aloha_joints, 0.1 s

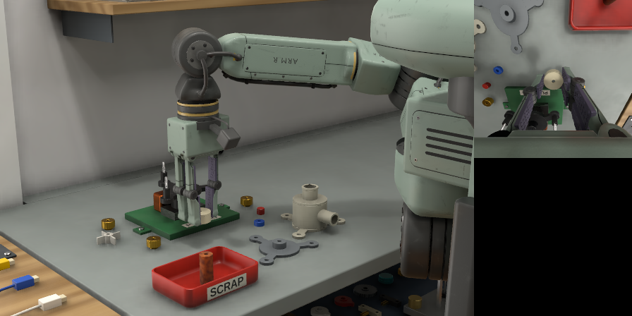R joints 55 109 -74 113 -67 96 -118, 644 45 61, 0 0 -100, 0 100 0, 31. Torso joints 560. Camera -213 703 444, 73 -63 -27, -65 -76 -1
[0.951, 1.896, -1.296, 1.969, -1.162, 1.683, -2.057, 0.26, 0.560]

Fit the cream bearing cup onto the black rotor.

[0.912, 1.935, -1.269, 1.800, -1.139, 1.762, -2.158, 0.19, 0.560]
